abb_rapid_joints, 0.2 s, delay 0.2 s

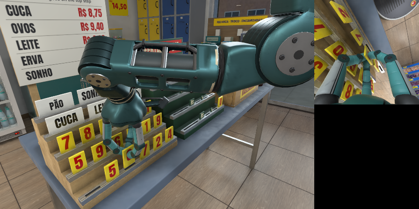R joints -34 9 86 -42 -96 -85, 418 134 77, 6 0 -100, -44 90 -3, 0, tips 0 -6 148, 11 6 150, -6 3 148. Torso joints 835. Camera 113 376 354, 60 -71 -38, -77 -63 -3
MoveAbsJ [-34.2,9.1,85.6,-42.1,-96.3,-85.3], vmax, fine, tool0;
g_MoveTo 0.0;
Set_thumb [0.0,-6.0,148.0];
Set_index [10.6,6.1,150.3];
Set_middle [-5.7,3.3,147.6];
Set_torso [835.4];

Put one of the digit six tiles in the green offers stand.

MoveAbsJ [-30.3,7.0,102.4,-43.6,-104.4,-98.3], vmax, fine, tool0;
g_MoveTo 29.5;
Set_thumb [0.0,16.1,131.7];
Set_index [-23.8,-13.8,119.1];
Set_middle [21.8,-12.3,122.0];
